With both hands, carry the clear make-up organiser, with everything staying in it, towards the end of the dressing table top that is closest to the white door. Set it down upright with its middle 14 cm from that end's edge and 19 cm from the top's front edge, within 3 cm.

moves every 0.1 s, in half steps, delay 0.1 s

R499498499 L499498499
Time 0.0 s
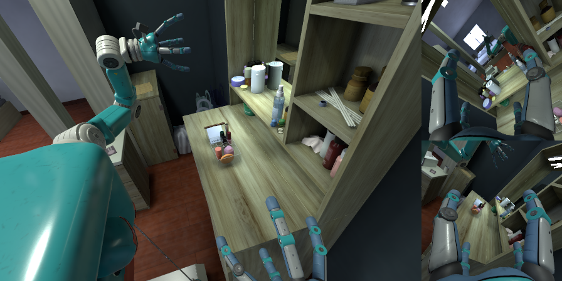C540 R516574280481507598598503519126t500427623i572500623m500572623r428500623e496631203 L478534406596507526526497403126t500573623i573500623m500427623r427500623e404592422

R500504500e502502486 L500504500
R500518500e508508464 L500518500e490516502
R500534500e511520453 L500534500e485530502
R499546499e508528453 L500546500e489542500
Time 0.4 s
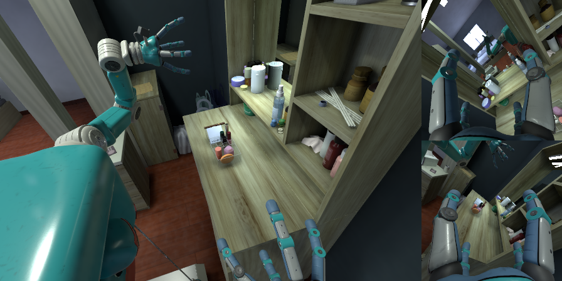C540 R517577280481507598598503519126t500427623i572500623m500572623r428500623e496632200 L478537406596507526526497403126t500573623i573500623m500427623r427500623e403594422

R499552499e505532456 L500552500e493552499
R500548500e507532463 L499548501500500500500e497548500
R499538501e511528470 L497540500e500542503
R497528500e517522472 L496530499e502532504
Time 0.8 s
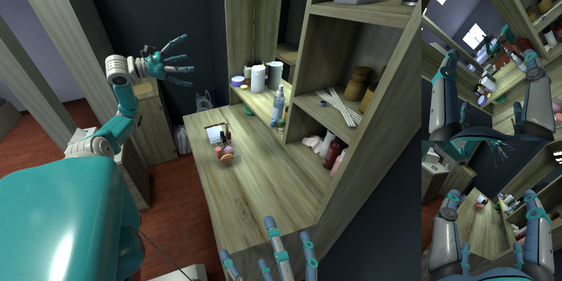C540 R517588280481507598598504518126t500427623i572500623m500572623r428500623e498638190 L479548406596507526526497403126t500573623i573500623m500427623r427500623e401604422

R496514499e517508475 L496514499e502518504
Re509496481 L496500499
hold
hold
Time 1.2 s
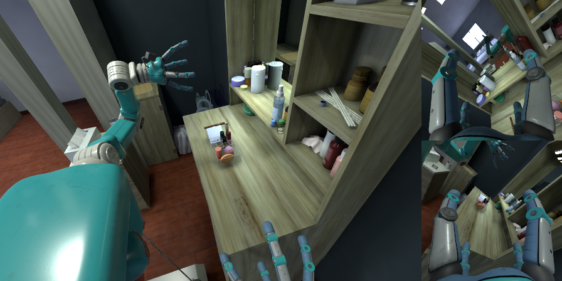C540 R516591280481507598598503519126t500427623i572500623m500572623r428500623e501640185 L478551406596507526526497403126t500573623i573500623m500427623r427500623e401608423

hold
R500500503t500501500i499500500m500499500r501500500 L500502500
R495502517497502500500t500505500i495500500m500495500r505500500 L500510508496504504500
R492508539494504500500 L504524520493508510500
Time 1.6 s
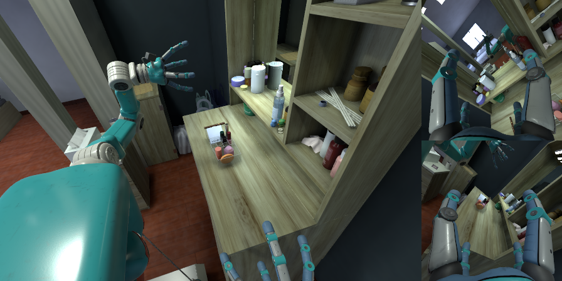C540 R516592282482507598598504518126t500429623i571500623m500571623r429500623e502640186 L478552407597509524525497403126t500573623i573500623m500427623r427500623e401609423

R488516563492506500500t500504500i496500500m500496500r504500500 L506540532491514516500
R486522580489508500500t500504500i496500500m500496500r504500500 L506552538488518519500
R484524588487510499500i496500500m500496500r504500500 L507560542485520522500
R483526596487512499500t500503500i496500500m500496500r504500500 L510564545483520525500
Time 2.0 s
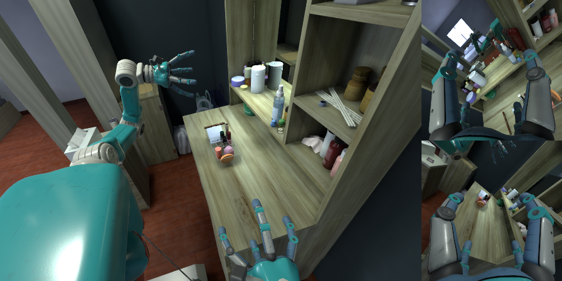C540 R514596295486514598599505513118t500434623i566500624m500566624r434500624e505638191 L480562413597521514516492402126t500573623i573500623m500427623r427500623e400615421

R483530598486512501500t500503500i496500500m500496500r504500500e520496578 L510566545483522525500
R484532600486510501500i496500500m500496500r504500500e515498587 L510568545484522526500
R484532597484510499500t500503500e508496589 L512568543484522526500
R483532598484512499500t500503500i496500500m500497500r504500500e502492589 L513568542484522526500
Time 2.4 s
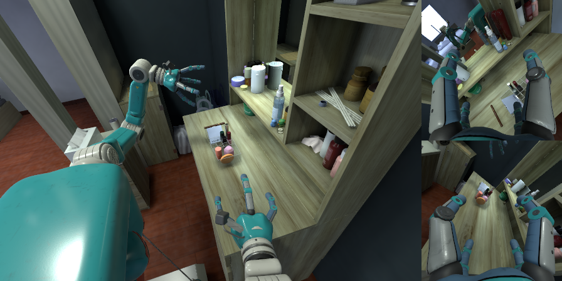C540 R511603316494524597600506505109t500438624i561500624m500561624r439500624e510637207 L482578423592540495503481402126t500573623i573500623m500427623r427500623e399620419

R483534598486512501500t500503500m500496500e498492588 L514570540483520525500
R486536595486510501500t500503500i496500500r504500500e491494587 L514572538483520525500
R487538594486510501500t500503500i496500500m500496500r504500500e487492585 L517570535484522526500
R486540595486510501500t500503500m500496500 L517572532484522526500
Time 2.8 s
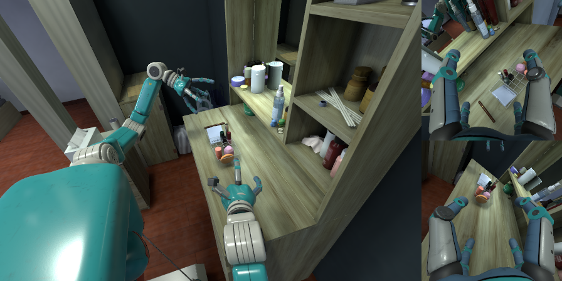C540 R508611337501535594600506497102t500441624i557500624m500557624r443500624e509635226 L485594431580554475493468406126t500573623i573500623m500427623r427500623e400619420

R487546594486512501500t500503500i496500500m500496500r504500500 L519574526483522525500
R490548588486512501500t500503500i496500500m500496500r504500500 L519574520483520525500
R491548578486510501500t500503500i496500500m500496500r504500500 L519570512485518525500
R493548567487508499500t500503500i496500500m500496500r504500500 L520562505487518520500e531482504
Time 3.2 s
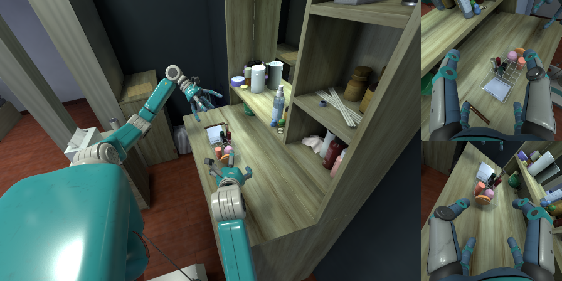C540 R506622357508544589599506488094t500445624i553500624m500553624r447500624e504633244 L489611436563564456486454413126t500573623i573500623m500427623r427500623e406616421

R496542548490506499500t500503500i496500500m500496500r504500500 L515548498491514516500e521484503
R500532530494504500500t500504500i496500500m500496500r504500500 L510532495493508510500e513488504
R499516513t500504500i496500500m500496500r504500500 L504514496497504506500
R499502504500502500500t500504500i496500500m500496500r504500500 L501502499
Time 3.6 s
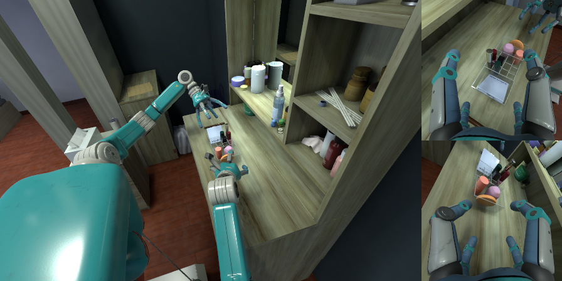C540 R505631367512550586598505483086t500449623i549500623m500549623r451500623e500631253 L491621436552567446484446417126t500573623i573500623m500427623r427500623e412613422

Rt500503500i495500500m500495500r505500500 L499496499500500500500
Rt500503500i495500500m500495500r505500500
Rt500503500i495500500m500495500r505500500
Rt500503500i495500500m500495500r505500500
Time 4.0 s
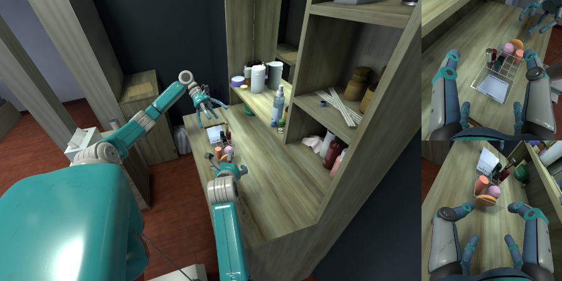C540 R505631367512550586598505483077t500453623i544500623m500544623r456500623e499631254 L491621436552567446484446417126t500573623i573500623m500427623r427500623e412613422

R499496499t500504500i495500500m500495500r505500500
R499494499t500505500i495500500m500495500r505500500 L497496500
Rt500505500i495500500m500495500r505500500
Rt500505500i494500500m500494500r506500500
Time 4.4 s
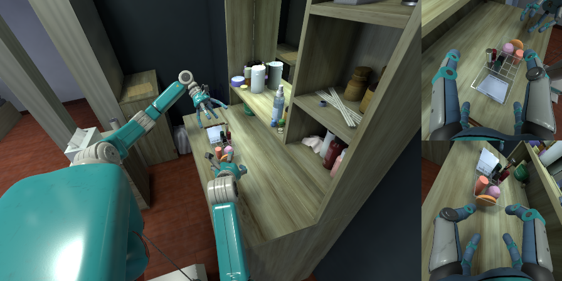C540 R505630367512550586598505483067t500458623i538500624m500538624r462500624e499631254 L491621436552567446484446417126t500573623i573500623m500427623r427500623e412613422

Rt500505500i494500500m500494500r506500500
Rt500505500i494500500m500494500r506500500
Rt500506500i494500500m500494500r506500500
Rt500506500i494500500m500494500r506500500
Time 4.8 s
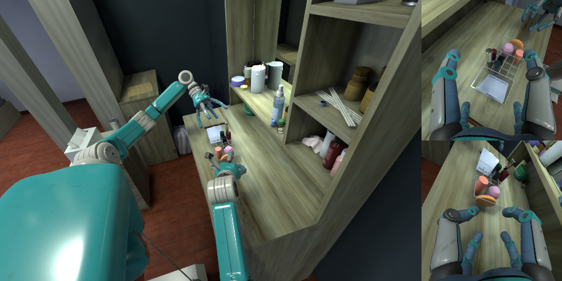C540 R505630367512550586598505483053t500464624i531500624m500531624r469500624e499631254 L491621436552567446484446417126t500573623i573500623m500427623r427500623e412613422

Rt500506500i494500500m500494500r506500500
Rt500506500i494500500m500494500r506500500
Rt500506500i494500500m500494500r506500500
Rt500506500i494500500m500494500r506500500
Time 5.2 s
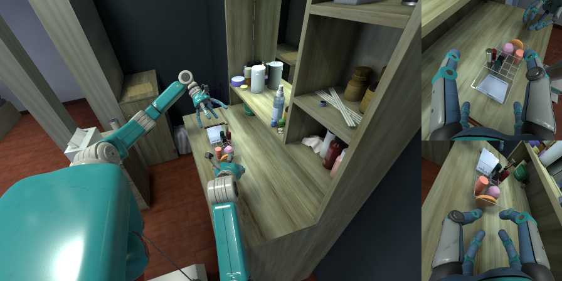C540 R505630367512550586598505483041t500471624i526500624m500526624r474500624e499631254 L491621436552567446484446417126t500573623i573500623m500427623r427500623e412613422

Rt500506500i494500500m500494500r506500500
Rt500506500i494500500m500494500r506500500
Rt500506500i494500500m500494500r506500500
Rt500506499i494500499m500494499r506500499
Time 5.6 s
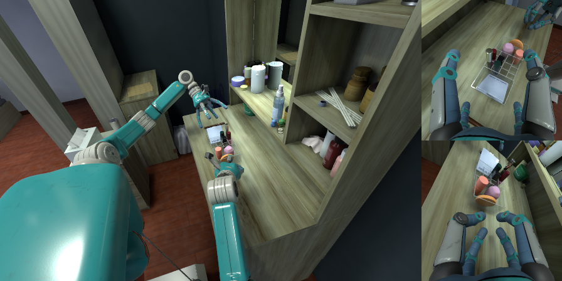C540 R505630367512550586598505483028t500478624i519500624m500519624r481500624e499631254 L491621436552567446484446417126t500573623i573500623m500427623r427500623e412613422

Rt500506499i494500499m500494499r506500499
Rt500506500i494500500m500494500r506500500
Ri495500500m500495500r505500500
Rt500504500i495500500m500495500r505500500
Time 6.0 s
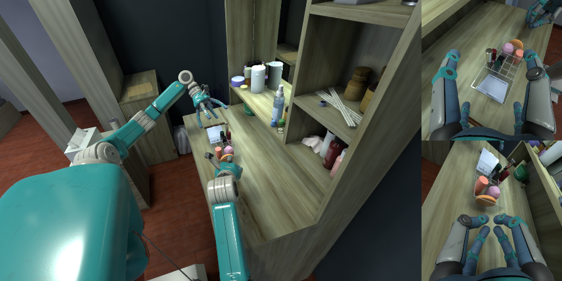C540 R505630367512550586598505483014t500485623i513500623m500513623r487500623e499631254 L491621436552567446484446417126t500573623i573500623m500427623r427500623e412613422

Rt500505500i494500500m500494500r506500500
Rt500505500i494500500m500494500r506500500
Rt500505500i494500500m500494500r506500500
Rt500505500i494500499m500494499r506500499
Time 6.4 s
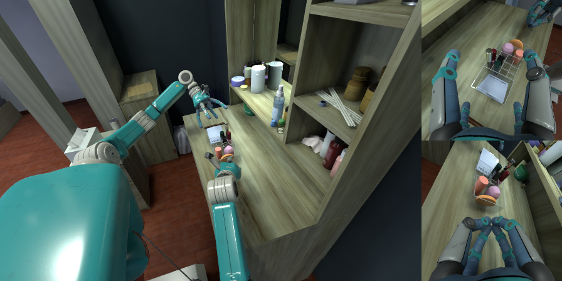C540 R505630367512550586598505483004t500490624i508500624m500508625r492500624e499631254 L491621436552567446484446417126t500573623i573500623m500427623r427500623e412613422

Rt500506500 L500512494
Rt500506499 L502542483500498500500
R497496500t500505497i490500495m500490495r510500495 L508562477500496500500
Rt500506496 L513558477
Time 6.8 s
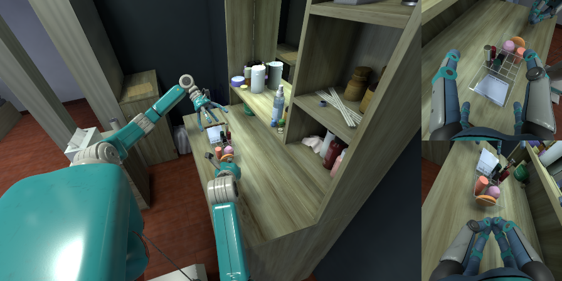C540 R505630367512550586598505483001t500492625i507500625m500508625r493500625e499631254 L492627433552567447485446417126t500573623i573500623m500427623r427500623e411615421

R496496502500498497500i491500495r509500495 L516540480
Ri491500495m500490495r509500495 L516520482
R496496502 L511508485
L505500488
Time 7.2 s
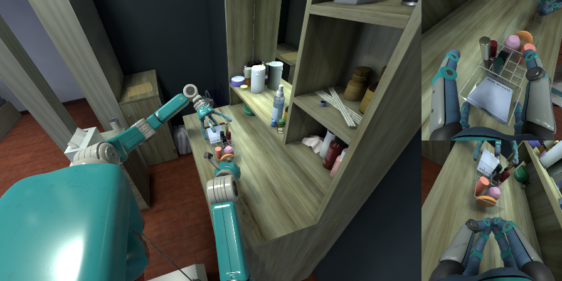C540 R505630367512550586599504484001t500493624i506500625m500507625r494500625e499631254 L495636429552567447485446417126t500573623i573500623m500427623r427500623e410621419

R497496500 L499498486
R497496500500500497500t500505497 L499498480
Rm500491495 L499498477
R497496500 L498498482m500503501
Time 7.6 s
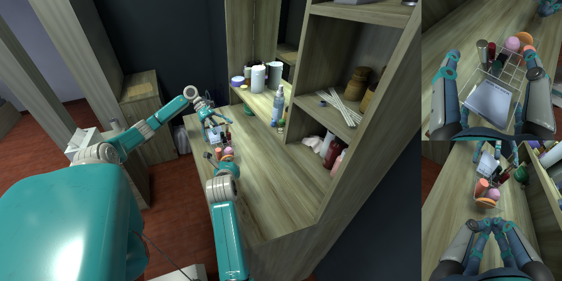C540 R504630367513550586599503484001t500492624i506500625m500507625r494500625e499630254 L496636426552567448485447417126t500573623i573500623m500425622r427500623e409622419

Ri492500495r508500495 L498496487m500504502
Lm500504502
Lm500504502
Lm500505502
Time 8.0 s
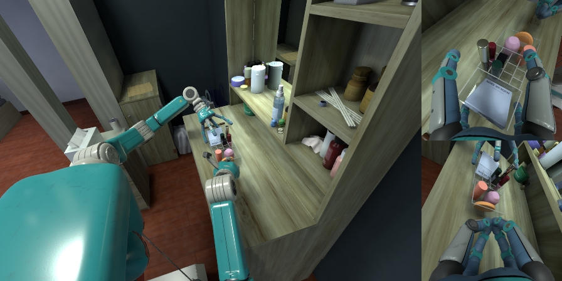C540 R504630367513550586599503484001t500493624i506500624m500507625r494500624e499630254 L496636424552567447485446417126t500573623i573500623m500426623r427500623e408623418

Rm500492495
Ri492500496r508500496
hold
hold
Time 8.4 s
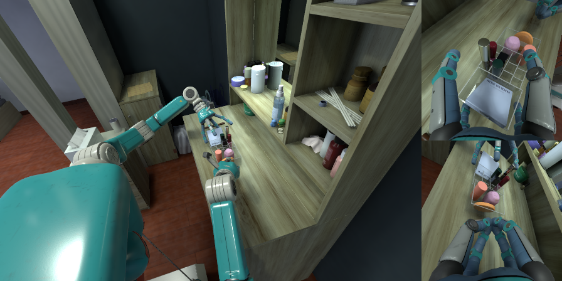C540 R504630368513550586599503484001t500493624i507500624m500507624r493500624e499630254 L496636424552567447485446417126t500573623i573500623m500427623r427500623e408623418

R497498500i493500496r507500496e513486495
R497496500t500504497m500492496e534464490
Re546446485
Re545440487
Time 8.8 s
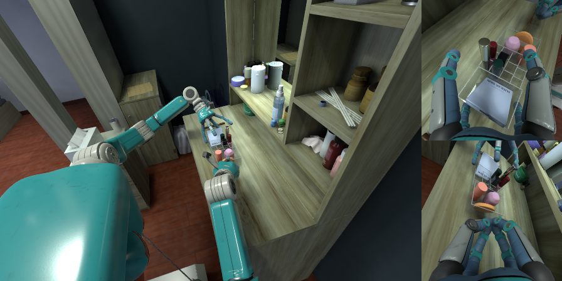C540 R504630368513550586599503484001t500492623i507500624m500507624r493500624e502627253 L496636424552567447485446417126t500573623i573500623m500428624r427500623e408623418

Re541434491
Re535432494 L499498499
R497502503m500493496e525438499 L500498500m500501500
R495522517e501474514 L497498506
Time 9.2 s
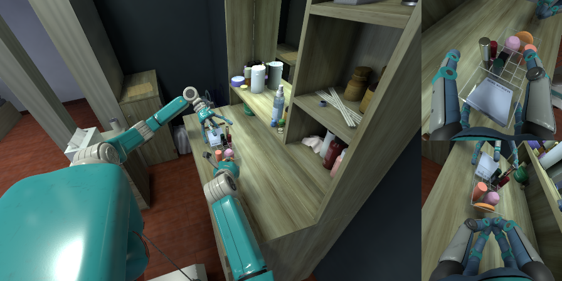C540 R504630368513550586599503483001t500492623i507500624m500507624r493500624e511613251 L496636424552567447485446417126t500573623i573500623m500429624r427500623e408623418

R494542530e480510525 L498498509
R497548533e474522528 Lm500499499
R503544527i494500496r506500496e477518522 L500498500m500498499
R504528522 L503496497
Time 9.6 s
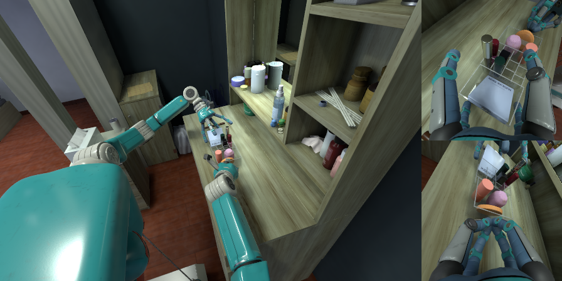C540 R504639373513550586599503484001t500492623i506500624m500507624r494500624e509612255 L496636425552567447485446417126t500573623i573500623m500429624r427500623e409623418

R502512521 L503496494
R498502520 L505498486m500499500
R495498520 L506498479
R492496517 L506498476500496500500
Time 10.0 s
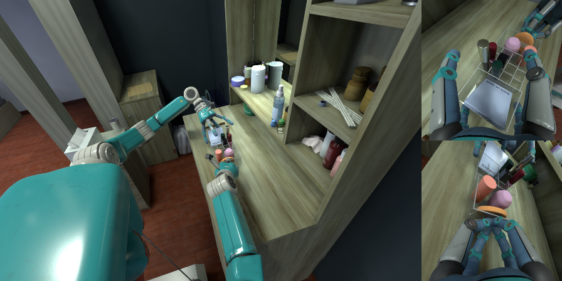C540 R504642378513550586599503484001t500493622i507500623m500507624r493500623e505612260 L497636424552567448485447417126t500573623i573500623m500423621r427500623e409623418

R494496516t500521486i470500475m500469474r531500475 L506498479497492500500m500507504
R493496513t500533469i457500447m500457445r543500446 L506500484497488500500m500514507
Rt500537458i456500430m500456428r544500429 L507502490497488500500m500520510
Rt500536459m500456430 Lm500524511
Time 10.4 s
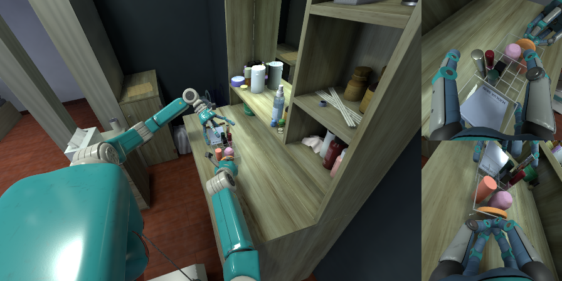C540 R504642380513550585599503483000t500495621i505500622m500505623r495500622e504612262 L498635421556568453491448415126t500573623i573500623m500412615r426500623e407624418

Ri457500432r543500431 Lm500527512
Lm500530512r503500501
Rm500456430r544500430 Lm500533513r504500502
Ri456500432 L501500490m500536513r505500502
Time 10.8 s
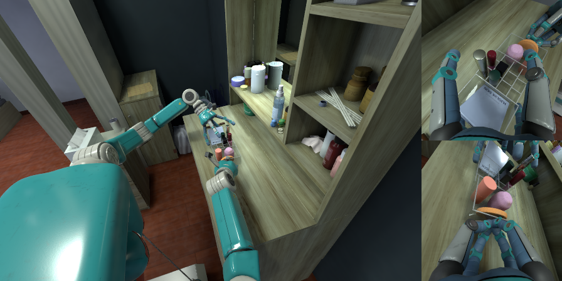C540 R504642380513550585599503483000t500496621i504500622m500505622r495500622e504612262 L499635421557568454493448415126t500573623i573500623m500414616r425500622e407624418

R493492507t500536460m500455430 L501496490m500538513
R493486507 L501490487m500541513r506500502
R493474507 L501478487m500543512
R493464507 L501466487m500546513r507500503
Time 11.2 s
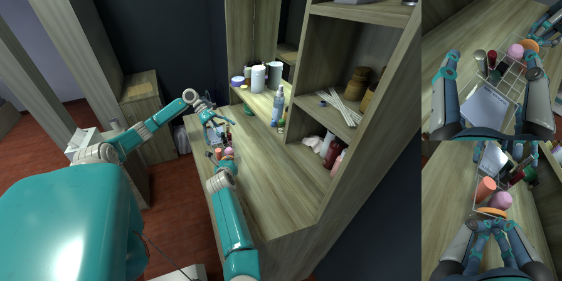C540 R504641380513551585599503483000t500496621i504500622m500505623r495500622e504612262 L499635421557568454494448415126t500573623i573500623m500414616r425500622e407624418

R492460509 L501462487m500548512
R492464509 L499466486m500550511
R492476509e499482510 L499476486m500552511
R492486509 Lm500554510r506500502
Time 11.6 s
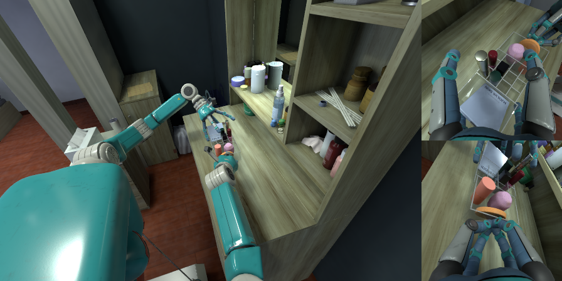C540 R504635379513551585599503483000t500496621i504500622m500505623r495500622e505609262 L499629422557568455494448415126t500573623i573500623m500417618r426500623e407621419

hold
Ri456500433r545500431 Lr507500502
R493494507 L502494480
R501494493 L509494467r507500503e511514494
R510494474 L518494448493502499500
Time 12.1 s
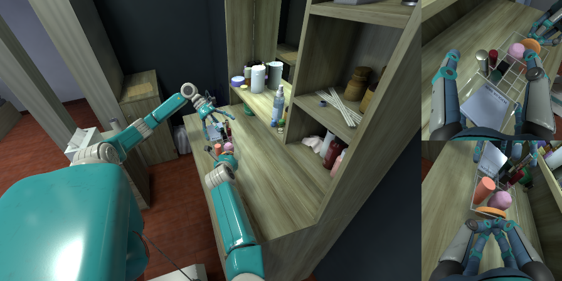C540 R504635379513551585598503483000t500496621i504500621m500505623r495500622e506607261 L499628421557568455494448415126t500573623i573500623m500418618r427500623e407620419

R522494455 L528494428
R529494442501496501500 L535494415496502499500
R534494431e542498430 L541494405496500499500
R538494426501496499500 L542494398
